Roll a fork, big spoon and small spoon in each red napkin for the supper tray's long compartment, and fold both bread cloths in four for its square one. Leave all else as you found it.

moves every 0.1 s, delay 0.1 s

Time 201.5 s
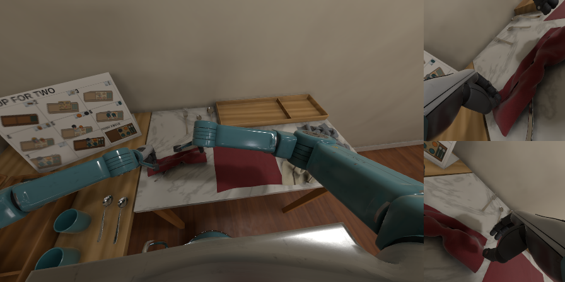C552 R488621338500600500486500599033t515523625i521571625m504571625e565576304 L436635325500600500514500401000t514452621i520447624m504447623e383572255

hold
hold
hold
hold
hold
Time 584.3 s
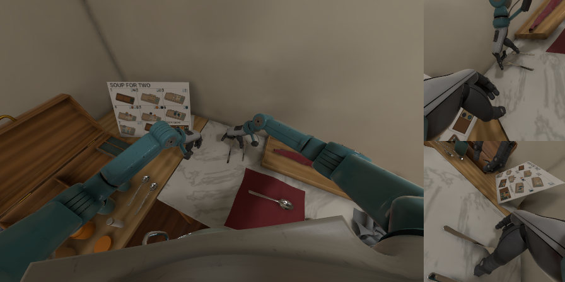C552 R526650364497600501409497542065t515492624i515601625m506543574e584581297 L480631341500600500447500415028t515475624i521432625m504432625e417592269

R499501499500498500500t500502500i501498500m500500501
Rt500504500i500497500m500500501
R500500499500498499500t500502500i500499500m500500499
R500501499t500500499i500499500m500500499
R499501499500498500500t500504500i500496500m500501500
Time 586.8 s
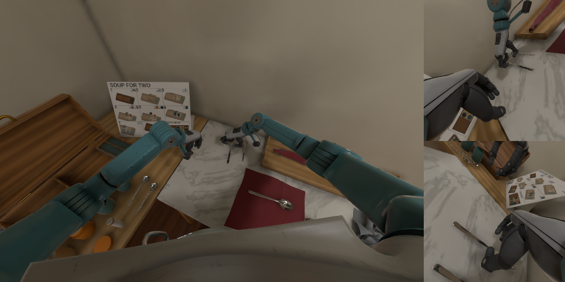C552 R525653361499600500404499526020t517521607i517570608m507544574e580582298 L480631341500600500447500415028t515475624i521432625m504432625e417592269

R500500499500498499500i500495500
R500501499t500503500
Rt501503500
Rt501503500i500498500
Rt501503500
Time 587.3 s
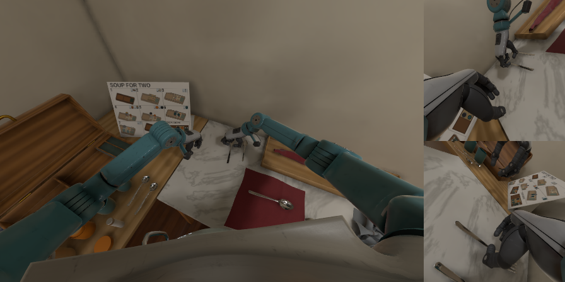C552 R526653361500600501403500524012t517527607i518564608m506543575e580581298 L480631341500600500447500415028t515475624i521432625m504432625e417592269

Rt500501500
R499500500t500501499i501497499m500500498
Rt500502500i500499500m500500499
Rt500502499i500498499
Rt500501500i500501500m500500501
hold
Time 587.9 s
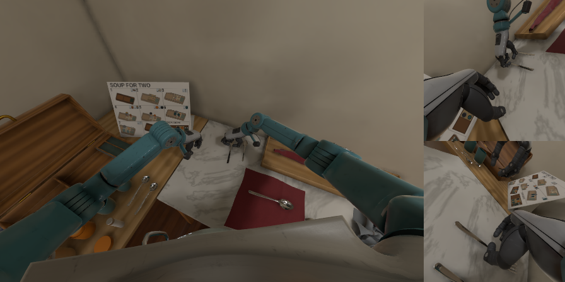C552 R525653361500600501403500524007t518531606i518563607m506543574e580582298 L480631341500600500447500415028t515475624i521432625m504432625e417592269

hold
R501502500
R501505500
R500510501
R500512501
R501513501
R501513500
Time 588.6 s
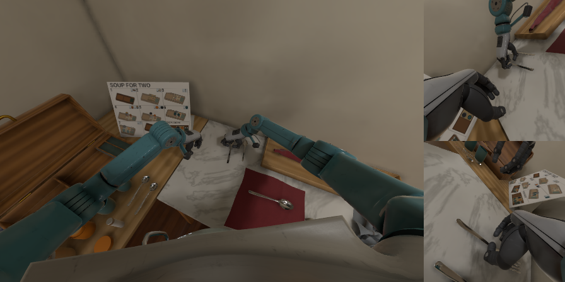C552 R526657361500600500403500524008t517531606i518563607m506543574e576583298 L480631341500600500447500415028t515475624i521432625m504432625e417592269

R501511500
R500508500
R500506501
R500505501
R500504500
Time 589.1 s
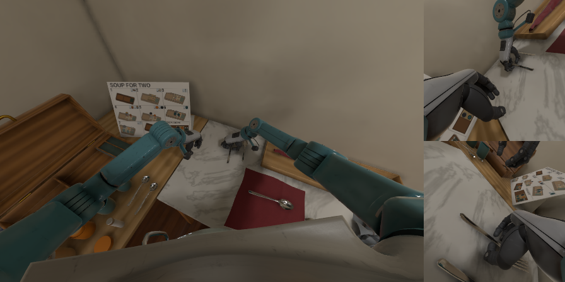C552 R526662361500600500403500524008t517531606i518563607m506543574e573584299 L480631341500600500447500415028t515475624i521432625m504432625e417592269

R500503500
hold
hold
Rt500503500i500498501
Rt500505500i500496501
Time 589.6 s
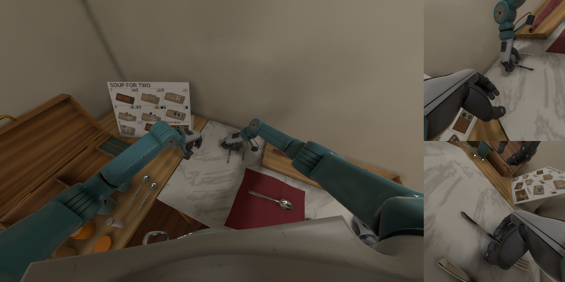C552 R526663361500600501403500524007t518531606i518563607m506543574e571584299 L480631341500600500447500415028t515475624i521432625m504432625e417592269

hold
Ri500495500
Rt500502500i500495500
Ri501495500
Rt500502500i501495500
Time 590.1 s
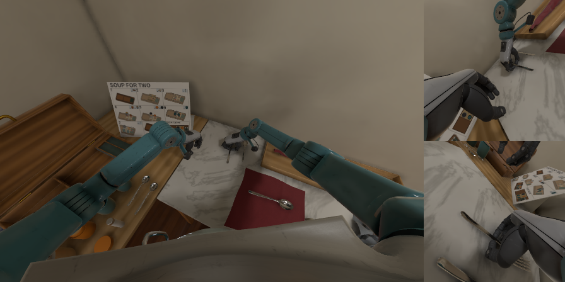C552 R526663362500600501403500524000t518536606i518557608m506543574e571584299 L480631341500600500447500415028t515475624i521432625m504432625e417592269

Rt500498499i500499499
Rt500501498i500498498m500500498
Rm500500497
Rt501503499i501497499m500500497
Rm500500497
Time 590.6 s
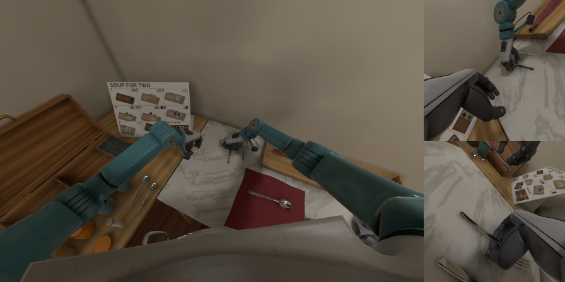C552 R526663362500600501403500524000t518536605i519555607m506544572e571584299 L480631341500600500447500415028t515475624i521432625m504432625e417592269

Rm500500497
Rt500503499m500500497
Rm500500497
Rm500500497
Rm500500497
hold
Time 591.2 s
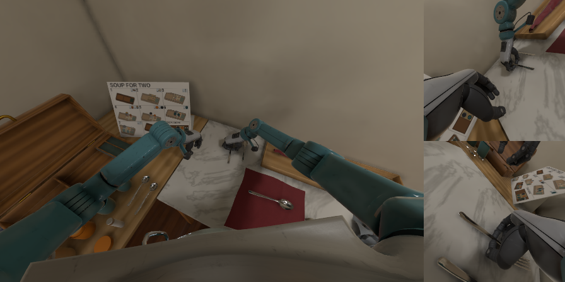C552 R526663362500600500403500524000t518536606i519555607m506544567e571584299 L480631341500600500447500415028t515475624i521432625m504432625e417592269

hold
R500497500
R500493500
R500490500
R500490500
